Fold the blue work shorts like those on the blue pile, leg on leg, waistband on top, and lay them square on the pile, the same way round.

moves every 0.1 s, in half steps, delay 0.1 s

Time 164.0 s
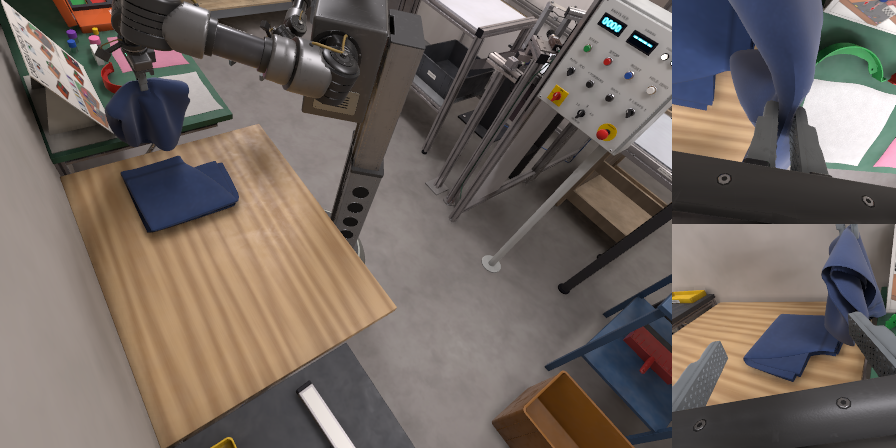C552 R459693543454510412412500547110e499669664 L392691498492599512442486580012e431606441

hold
hold
L504508497498500499500e500498504
L504520495e497506505
L505526494496500498500e496514505
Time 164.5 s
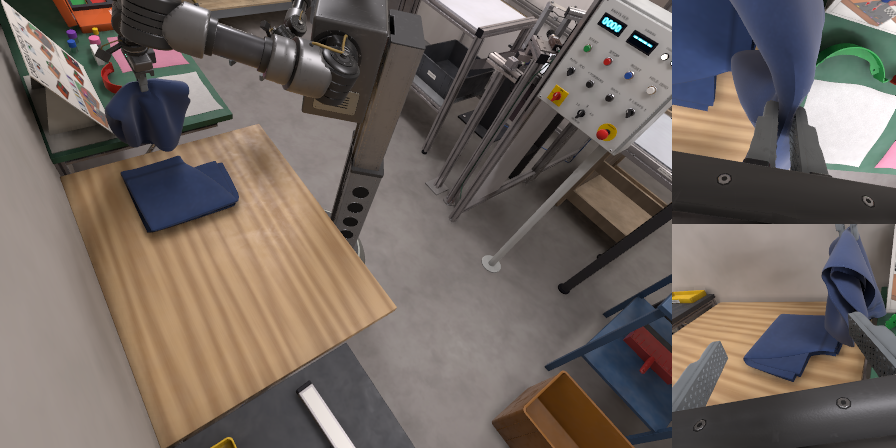C552 R459693543454510412412500547110e499669664 L393694498493599510442487581012e431606441

L507528490496498498500e496512503
L508528488496498498500e497512501
L511526485497500496500
L513524482497500496500
L516520481496500498500
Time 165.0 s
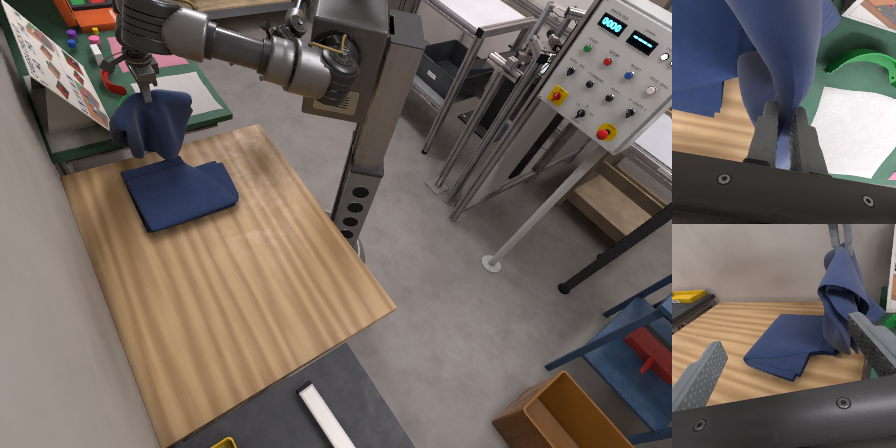C552 R459693543454510412412500547110e499669664 L395700495495600508442491581012e430610441

L517518477496500498500
L522516473
L523516469499498497500
L525514465497498496500
L527514462
